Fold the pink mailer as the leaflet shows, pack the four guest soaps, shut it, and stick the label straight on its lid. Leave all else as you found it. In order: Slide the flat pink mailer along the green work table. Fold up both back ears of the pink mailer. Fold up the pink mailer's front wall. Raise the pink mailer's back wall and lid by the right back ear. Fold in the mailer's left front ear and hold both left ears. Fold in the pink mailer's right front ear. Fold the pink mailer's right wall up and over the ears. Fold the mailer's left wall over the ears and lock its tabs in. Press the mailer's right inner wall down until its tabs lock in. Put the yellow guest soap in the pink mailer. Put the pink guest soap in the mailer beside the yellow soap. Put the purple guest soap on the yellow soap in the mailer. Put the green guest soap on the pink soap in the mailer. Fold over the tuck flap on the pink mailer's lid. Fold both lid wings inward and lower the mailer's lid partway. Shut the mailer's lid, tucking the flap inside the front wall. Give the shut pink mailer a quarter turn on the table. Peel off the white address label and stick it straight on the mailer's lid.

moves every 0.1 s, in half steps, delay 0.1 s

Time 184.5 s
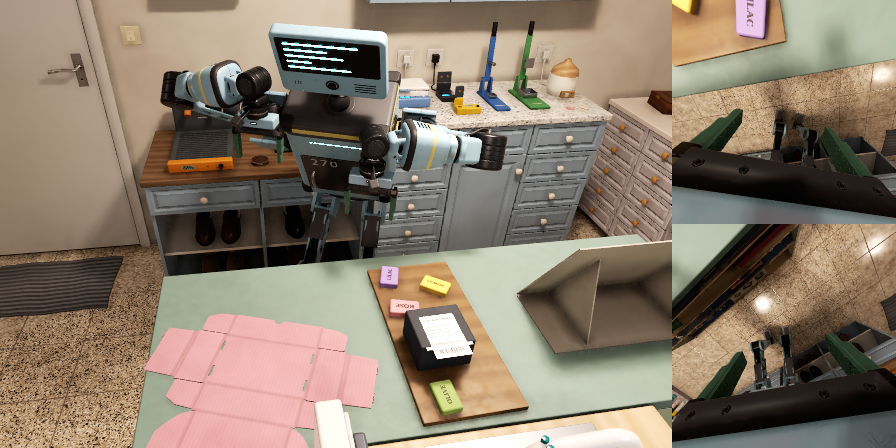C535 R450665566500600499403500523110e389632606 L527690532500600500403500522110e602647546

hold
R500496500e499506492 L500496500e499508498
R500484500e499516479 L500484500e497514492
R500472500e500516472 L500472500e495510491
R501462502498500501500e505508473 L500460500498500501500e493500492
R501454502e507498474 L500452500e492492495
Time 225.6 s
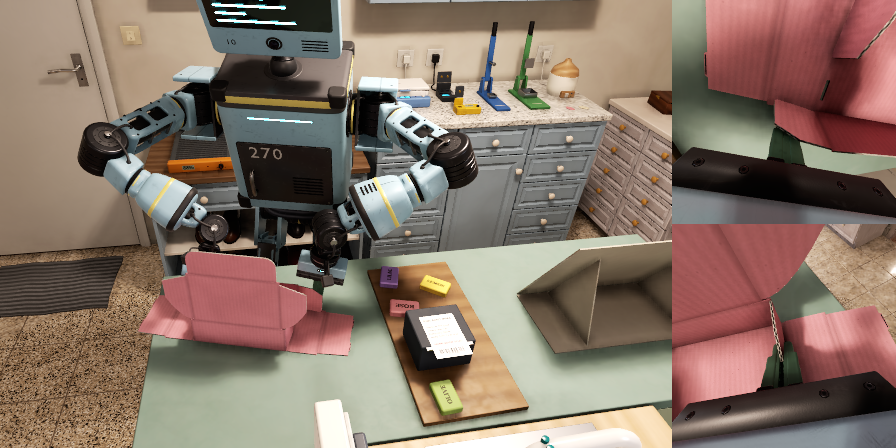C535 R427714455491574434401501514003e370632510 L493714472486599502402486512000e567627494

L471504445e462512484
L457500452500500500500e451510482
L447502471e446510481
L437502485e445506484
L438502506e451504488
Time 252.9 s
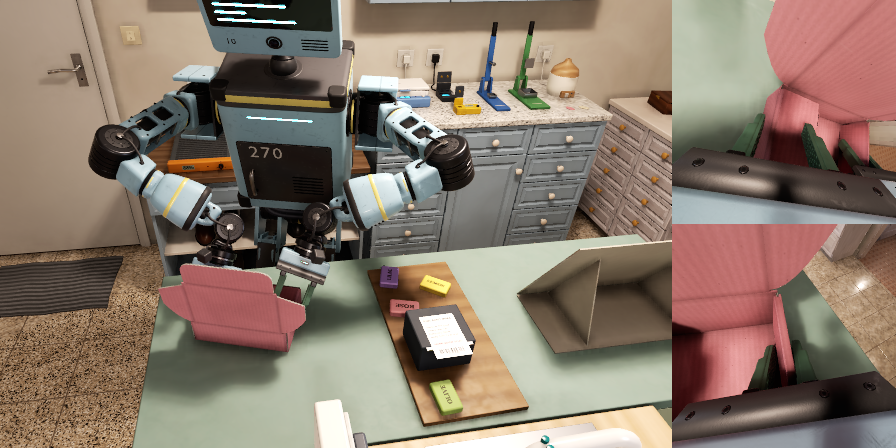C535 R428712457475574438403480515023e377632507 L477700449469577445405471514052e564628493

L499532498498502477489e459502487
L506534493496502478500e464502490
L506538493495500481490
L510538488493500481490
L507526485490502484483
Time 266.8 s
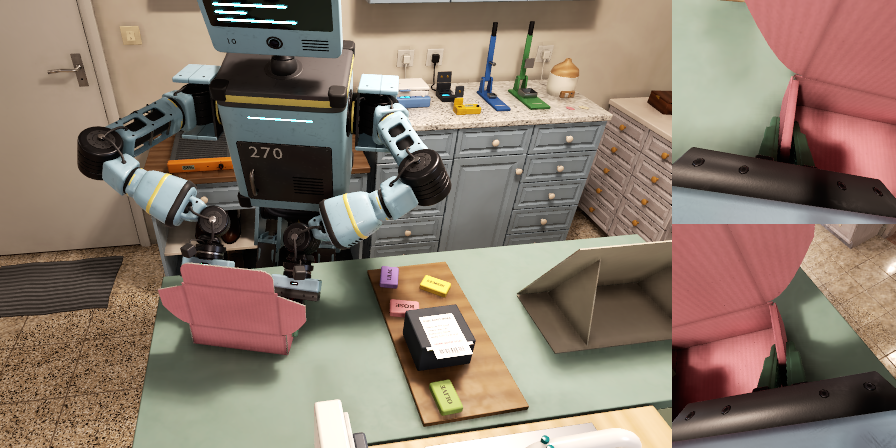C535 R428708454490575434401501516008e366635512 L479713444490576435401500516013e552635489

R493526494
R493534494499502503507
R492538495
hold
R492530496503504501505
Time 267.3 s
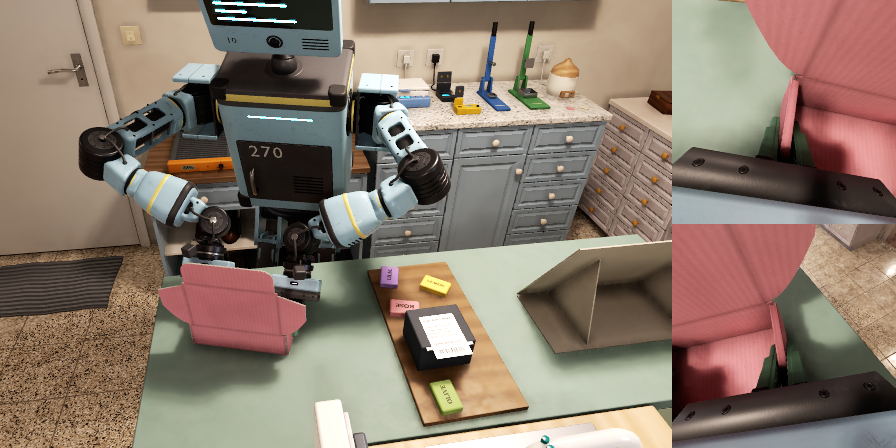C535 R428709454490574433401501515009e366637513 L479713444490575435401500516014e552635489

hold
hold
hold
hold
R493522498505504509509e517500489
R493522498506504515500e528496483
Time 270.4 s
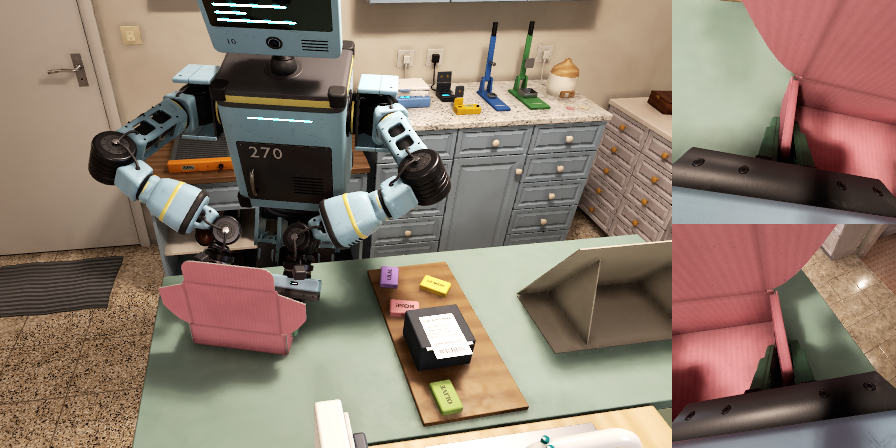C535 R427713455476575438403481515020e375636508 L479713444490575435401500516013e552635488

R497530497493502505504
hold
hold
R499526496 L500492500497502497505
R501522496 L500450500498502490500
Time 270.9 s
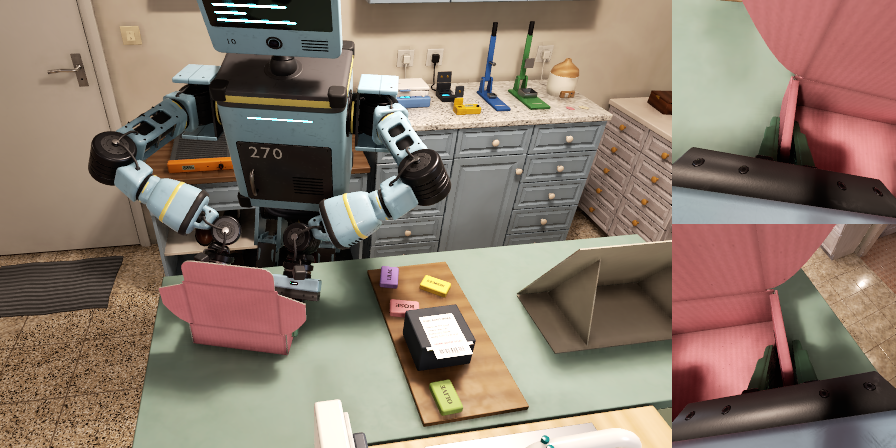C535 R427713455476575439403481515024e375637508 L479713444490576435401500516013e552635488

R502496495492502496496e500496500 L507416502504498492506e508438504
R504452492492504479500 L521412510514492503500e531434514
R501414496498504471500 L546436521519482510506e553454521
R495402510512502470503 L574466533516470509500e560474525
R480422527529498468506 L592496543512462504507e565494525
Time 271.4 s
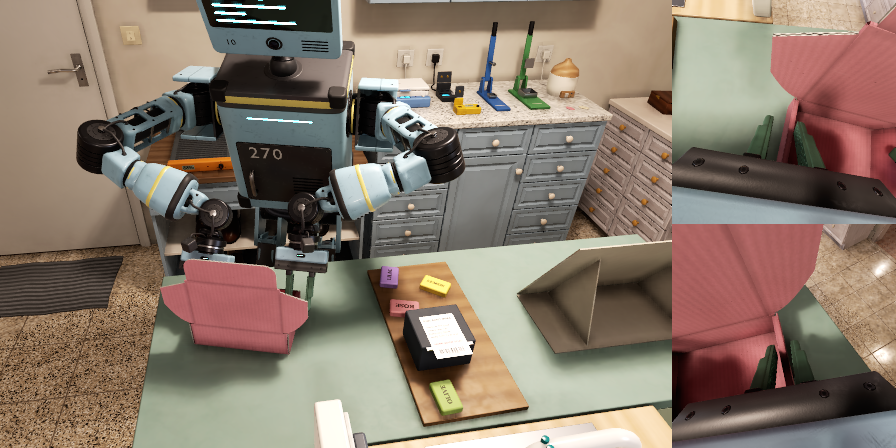C535 R427700454487579440401497517021e368630511 L487694447495582443400498506030e559622491

R461436538537496461500 L598498541510458505500e564498530
R448454549542494457504 L598506541512458504506e565502532
R445456552543492454500 L598510541510460505500e564506536
R459466540534494464500 L597514543510460505507e568510541
R483482517515496482500 L596512541510460505500e563510545
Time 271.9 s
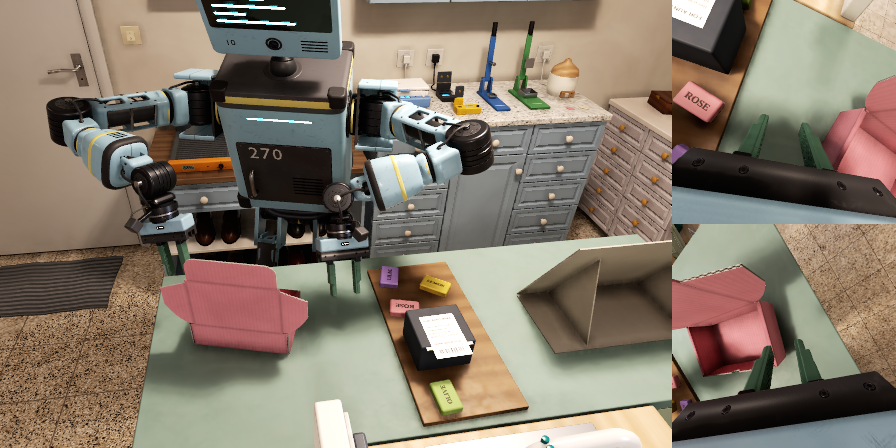C535 R415684466522593470405528516030e346623529 L513694459511587452405494468049e577621500

R497500503505498496500 L599514543512460504506e563510549
L599514543512460504500e563512556
L594512542510460505507e561514561
L592510543510460503500e558514564
L596512546511460502506e555518569
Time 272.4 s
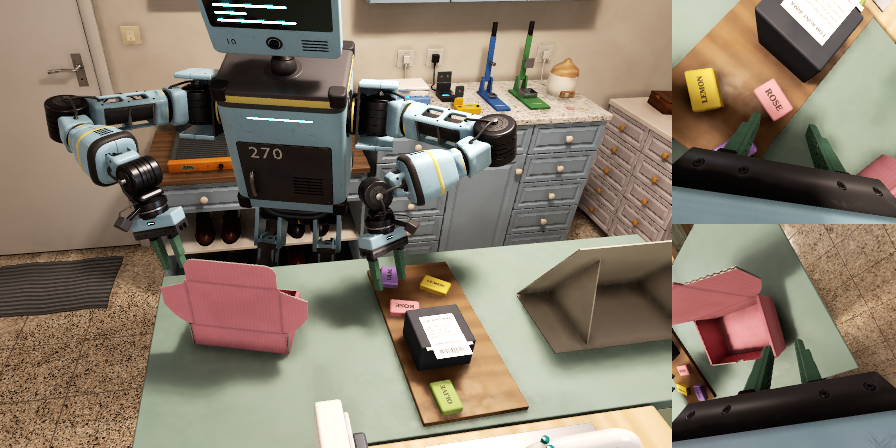C535 R414682467526593474406531516030e343623533 L540696471522592467425494434063e595624515

L595510544512460504500e550518573
L592510543510460505507
L592510543510460505500
L572508533508470504500
L533506515
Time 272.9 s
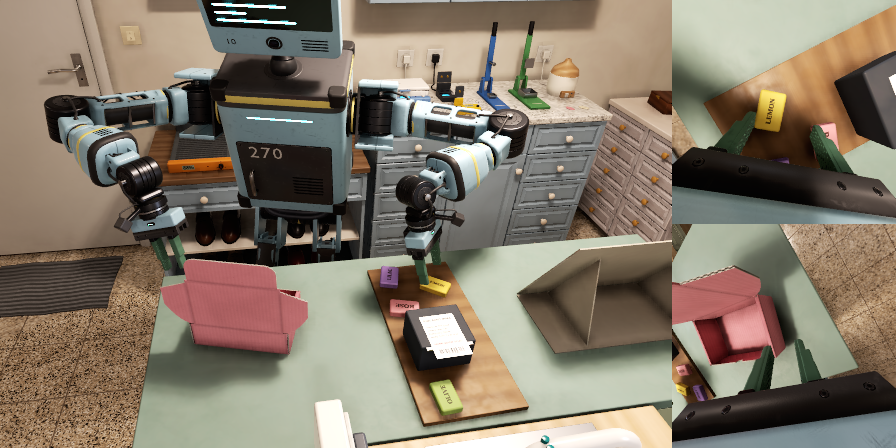C535 R414682467526593474406531516030e343623533 L566699483526596486454499411076e609630537

L505502502502498499500
hold
hold
hold
hold
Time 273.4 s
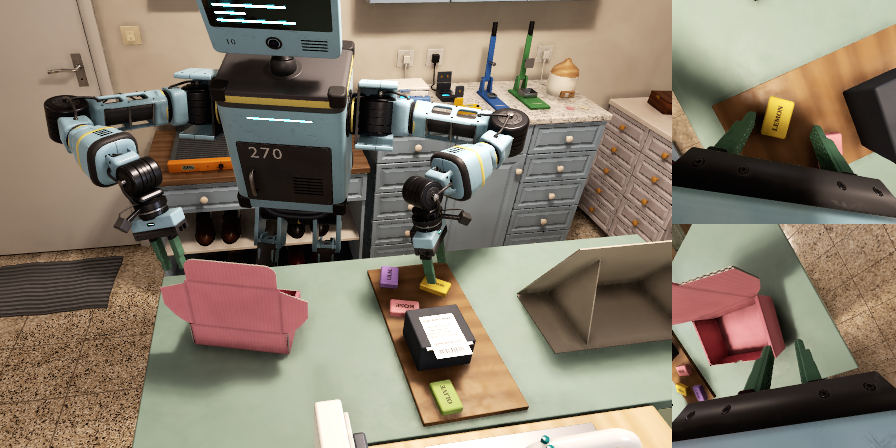C535 R414682467526593474406531516030e343623533 L568699484526596488457500410076e611631540

L500502500
hold
L501500502
hold
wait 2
L501526504500502500496
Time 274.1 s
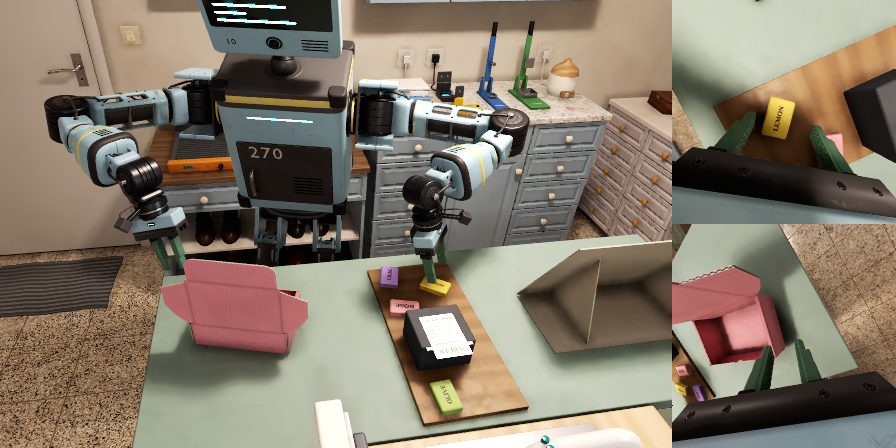C535 R414682467526593474406531516030e343623533 L568699485526596488457500410076e611631541

L502550506500506500500
L502560506
L501556504500502500496
L499534503
L498510501500500500496
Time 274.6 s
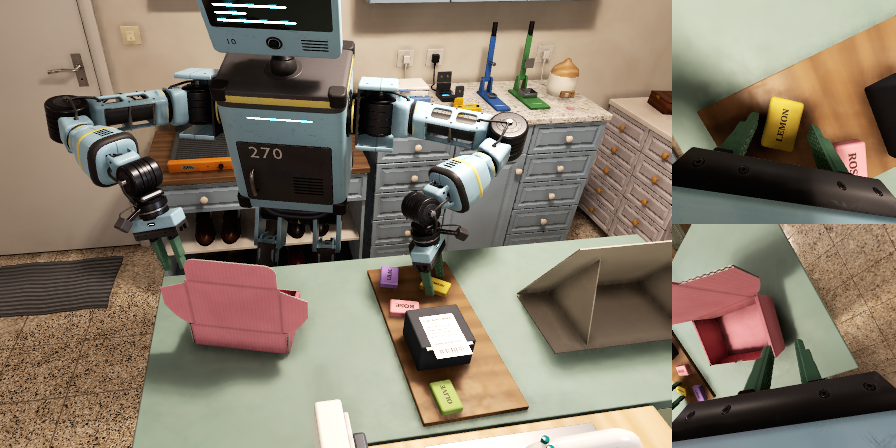C535 R414682467526593474406531516030e343623533 L568712486526596487454500411068e611633539

hold
L500500500500500500496
hold
L500500500500500500496
hold
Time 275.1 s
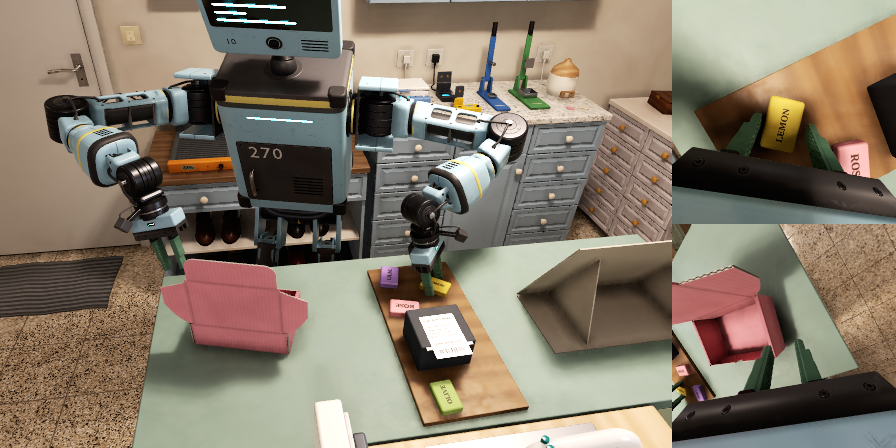C535 R414682467526593474406531516030e343623533 L568712486526596487454500411056e610634539

L500500500500500500496
hold
L502500499500500500496
hold
L500500500500500500496
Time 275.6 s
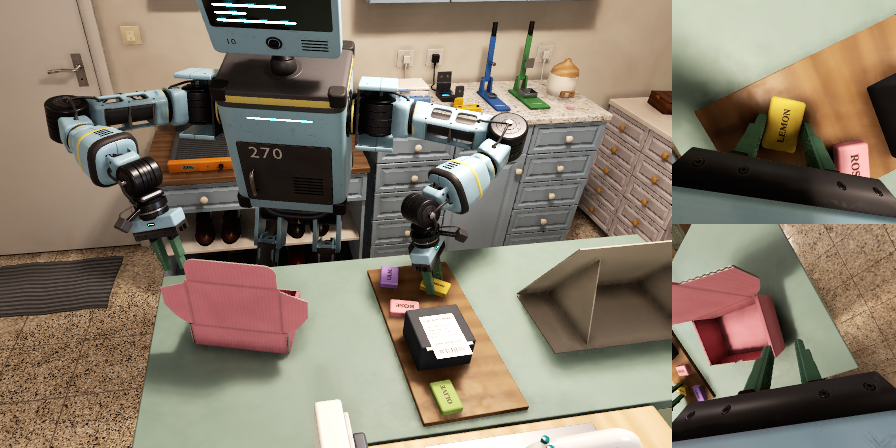C535 R414682467526593474406531516030e343623533 L568712486526596487454500411048e610634539

hold
L500502500500500500496
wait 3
L481470494500506500500
L458442490500512500500e492476477
L430450483500520500500
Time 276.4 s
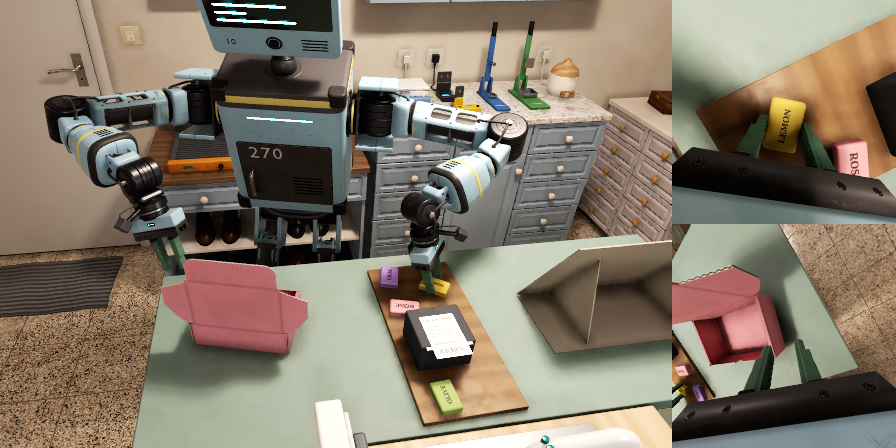C535 R414683467526593474406531516030e343623533 L568712486526596487454501411045e610633538

L408474476500526500500
L400484473500528500500
R500500500 L400486473500528500500
L401488474501528502500e435478422
L399486475501528502500
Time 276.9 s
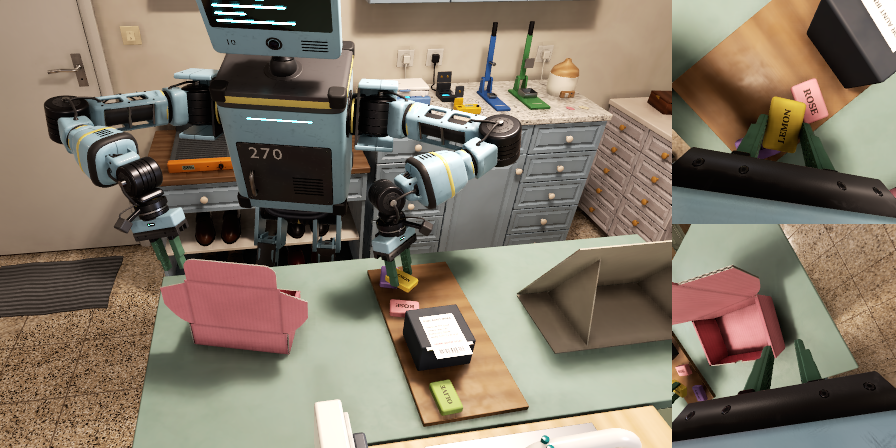C535 R414683467526593475406531516030e343623533 L543701479522596481433500425045e598627518

L399484475500526500500
L401486474500526500500
L401486474500528500500e425486447
L401484474499528503500e421484454
L399484473499528503500e421488459
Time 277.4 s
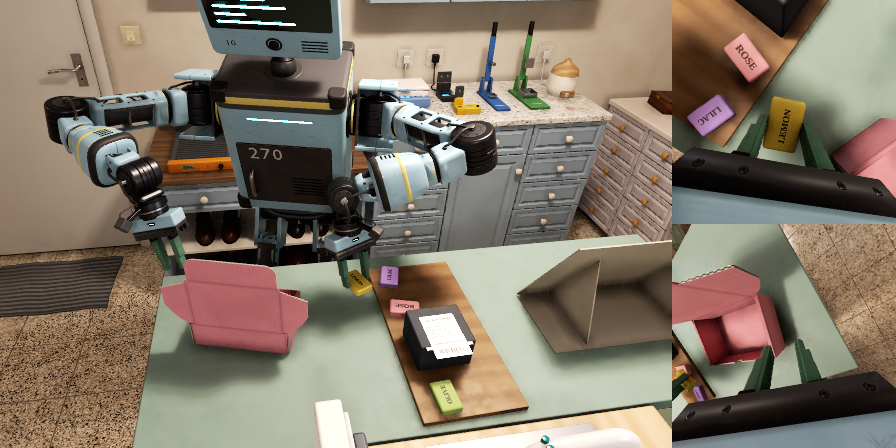C535 R414682467526593475406531516030e343624533 L515697472517596476416501445045e578622500

L399488475500528500500e418494462
L401488474500528500500e418496468
L400488473500528500500e420498474
L400494473500528500500e419502476
L399496473499528503500e417504482
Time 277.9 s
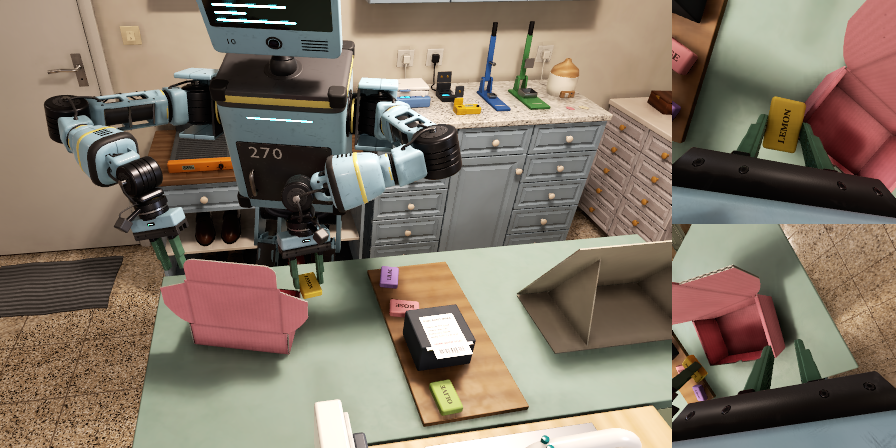C535 R414682467526593474406531516030e343623533 L487693464510596473405501470045e555620490

L399498473499528503500
L399500473498528501500
L399510473500528500500
L400512473500528500500e415520499
L412526475499526503500e422524503
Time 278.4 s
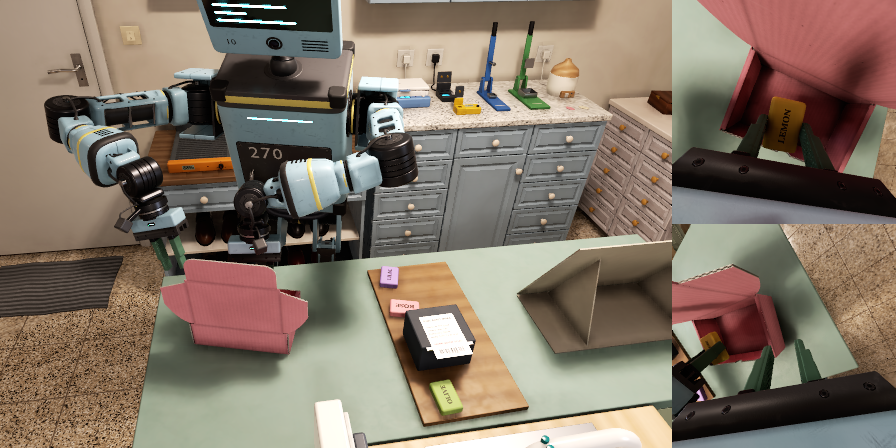C535 R414683467526593474406531516030e343623533 L458694457502596471400501496045e531624487

L429546479499522503500
L459572487498512501500
L488590496
L502574499
L503542501500500500510
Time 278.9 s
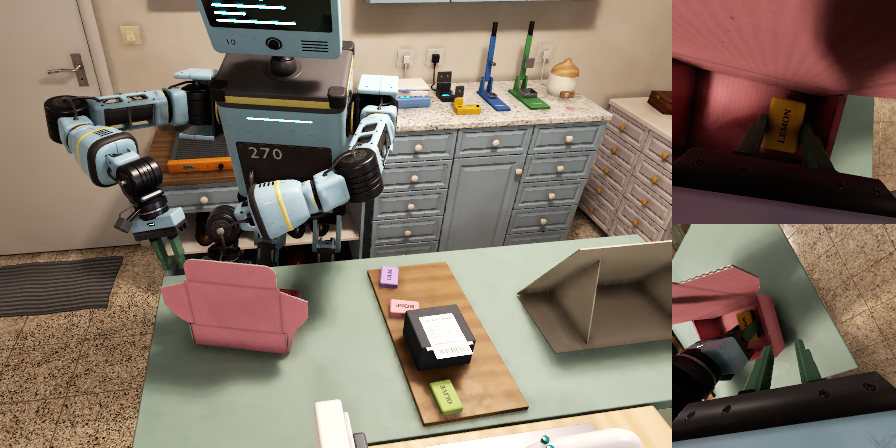C535 R414683467526593474406531516030e343623533 L442709452497596471401500512045e516635488

L503516501500500500509
hold
hold
hold
L502504499
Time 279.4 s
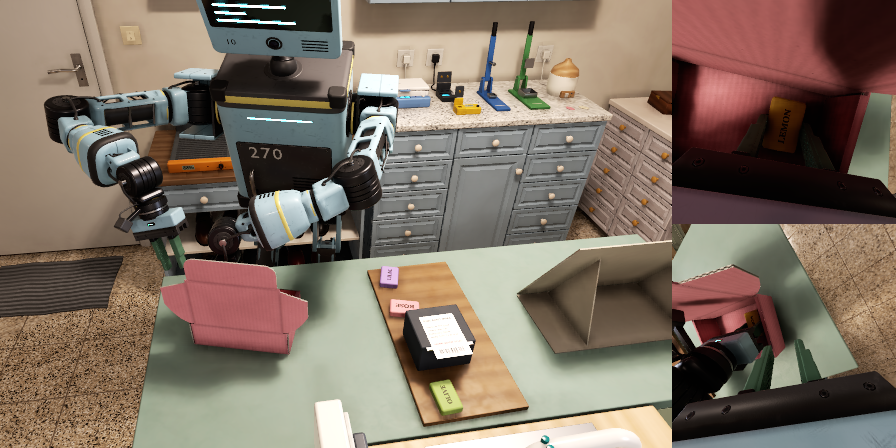C535 R414682467526593474406531516030e343623533 L443714452497596471401500512051e515638488

hold
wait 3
L500498500
hold
hold
hold
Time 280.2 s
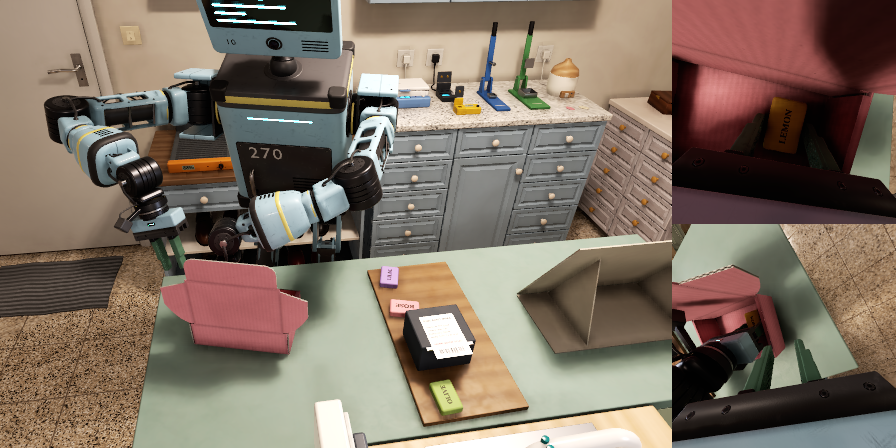C535 R414682467526593474406531516030e343623533 L443714452497596471401500512054e515638488

L500452500e506466498
L504410501500500500505e518440496
L529408502e540440494
L558436508500502500506e566456493
L584458508e588464495
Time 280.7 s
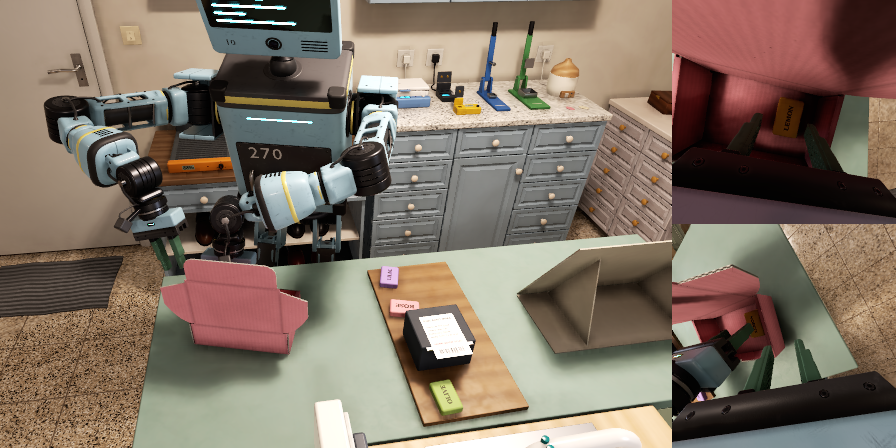C535 R414683467526593474406531516030e343623533 L447698453497596471401500512064e520629487

L600480510500500500505e600476500
L607492512502500499500e606486506
L609494511502502499505e607488514
L607496512e604490522
L609500513500500500505e604494528
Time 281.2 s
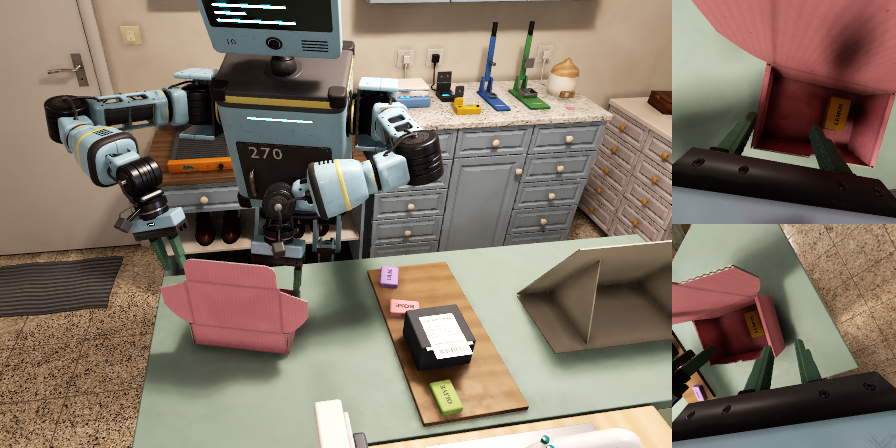C535 R414682467526593474406531516030e343623533 L472694456496596471401500513074e547622488

L609504511e600498534
L607506512502502499505e598502541
L607504512e594504548
L609510513499502498506e593508555
L607510512e586510560
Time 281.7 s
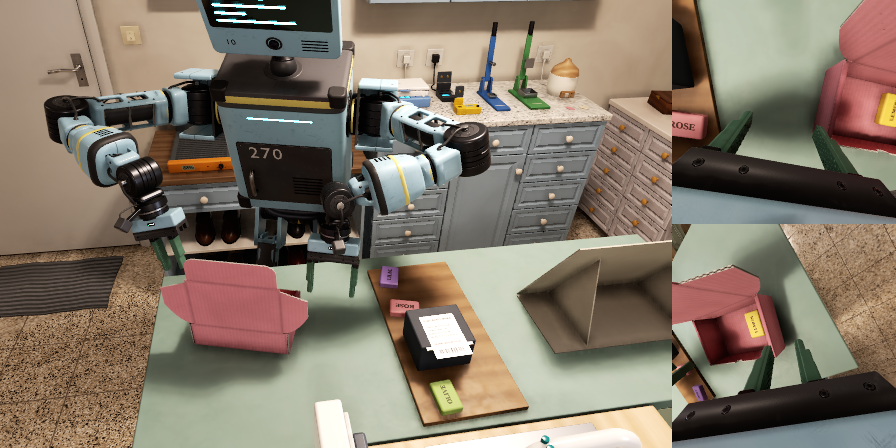C535 R414682467526593474406531516030e343623533 L505695460495596471401500514090e575622499

L606512510500500500505e582512566
L606512510e581514575
L607510512500502500505e571516578
L607510512
L600512510
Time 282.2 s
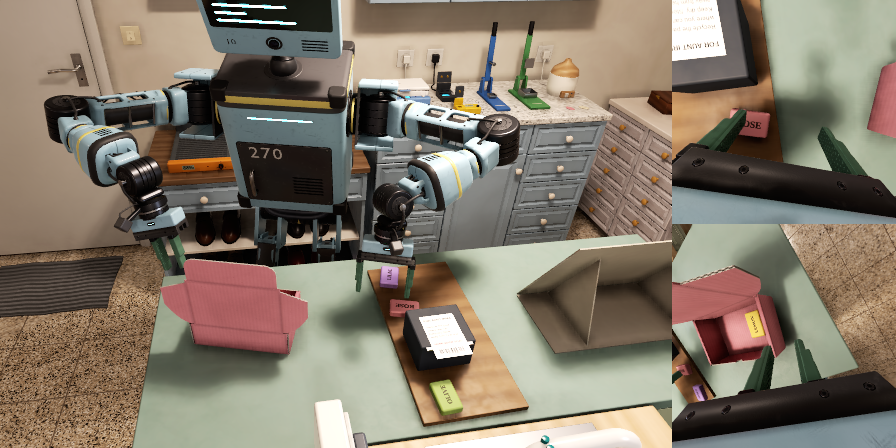C535 R414682467526593474406531516030e343623533 L535698463495595471401499516100e598626518

L560506506
L518502502
hold
hold
hold
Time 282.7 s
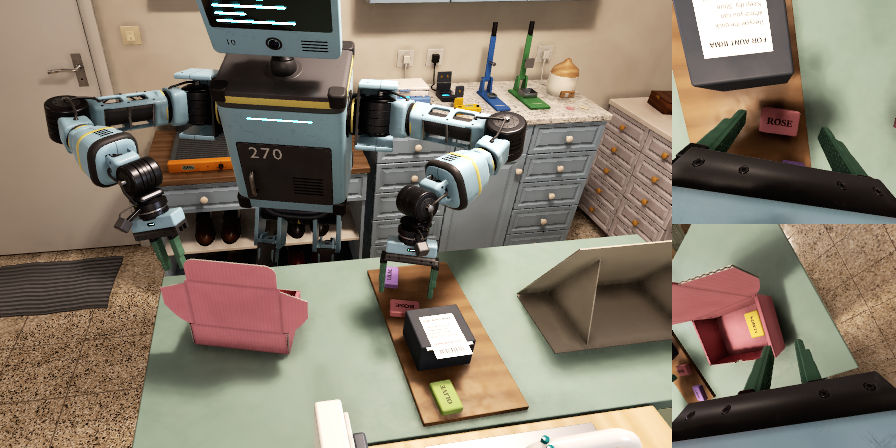C535 R414682467526593474406531516030e343623533 L546699464495596471401499516100e606629529

hold
L503526503500494500496
L505550507500488500500
L502560506500490500496
L501554504
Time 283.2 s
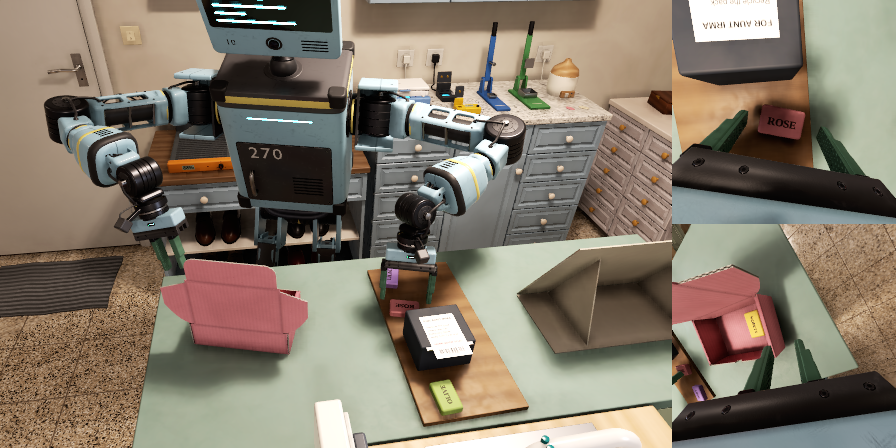C535 R414683467526593474406531516030e343623533 L546706465497596471401500511093e605630529

L501534502500498500496
hold
hold
L500500500500500500496
L500500500
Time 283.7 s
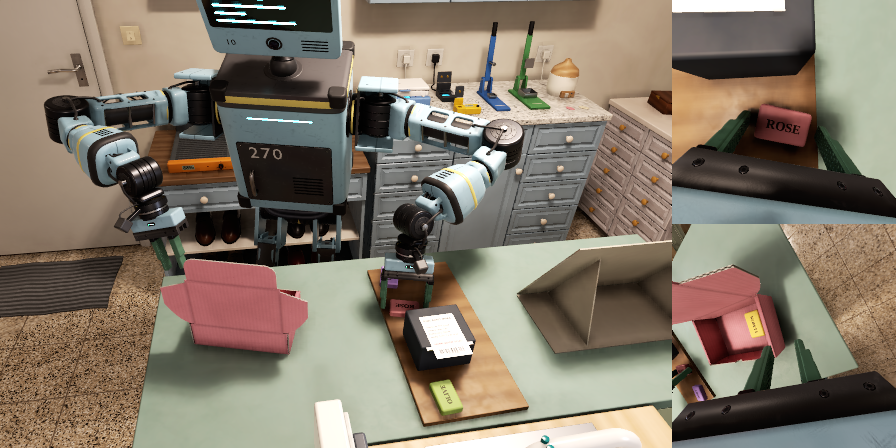C535 R414682467526593474406531516030e343623533 L546712465497596471400500509086e605633527

L500500500500500500496
hold
L500500500500500500496
hold
L500500500500500500496
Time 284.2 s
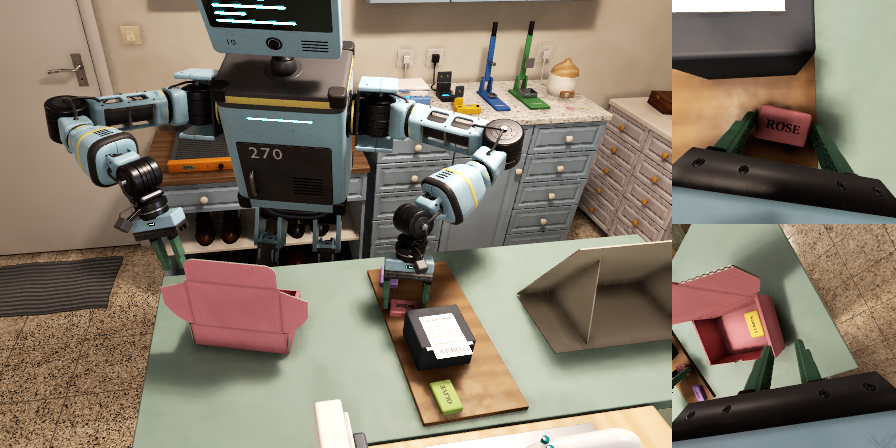C535 R414682467526593474406531516030e343623533 L546712465497596471400500509077e605633527

hold
L500500500500500500496
hold
L500500500500500500496
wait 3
L480466497e491482488
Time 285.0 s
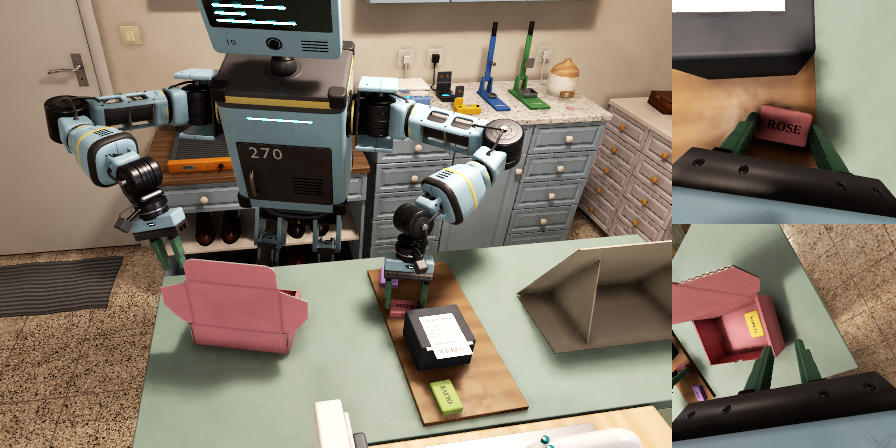C535 R414682467526593474406531516030e343623533 L546712465497596471400500509069e605633527

L457436492e482470475
L429442488e465472451
L407468485502502499500e447480430
L397478480e433482422
L396482478e426482425
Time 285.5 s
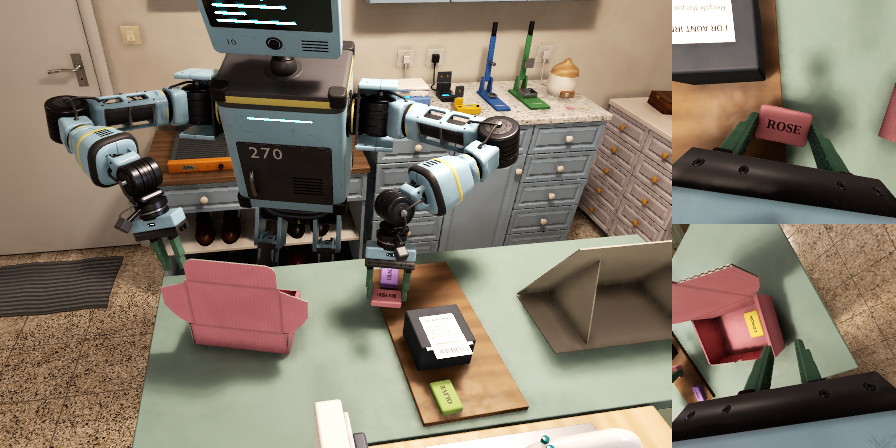C535 R414683467526593475406531516030e343623533 L532701463497596471400500510069e597627517

L398484482e421486431
L396478483e418486439
L398476482500502500500e416486446
L397476480e412486451
L398480482e410490458
